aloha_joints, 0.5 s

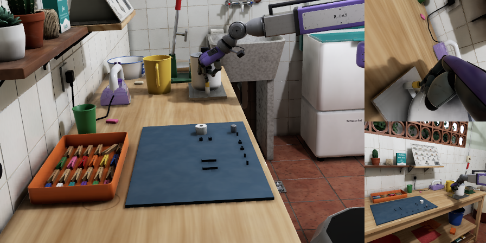R joints 46 82 92 6 -40 -41, 533 -497 81, -9 -35 -93, 96 -27 1, 0, tips 22 45 80, 18 49 119, 6 36 87, -9 31 78, -20 32 71. Torso joints 687. Base. Camera 1528 1010 513, -47 -82 -32, -86 51 -6
[0.811, 1.437, 0.092, 0.099, -0.700, -0.712, 0.00, 0.022, 0.045, 0.080, 0.018, 0.049, 0.119, 0.006, 0.036, 0.087, -0.009, 0.031, 0.078, -0.020, 0.032, 0.071, 0.687, 0.000, 0.000, 0.000]

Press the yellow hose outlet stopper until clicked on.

[0.811, 1.468, 0.090, 0.092, -0.744, -0.708, 0.00, 0.022, 0.045, 0.080, 0.018, 0.051, 0.119, 0.006, 0.037, 0.088, -0.008, 0.032, 0.079, -0.019, 0.032, 0.071, 0.686, 0.000, 0.000, 0.000]
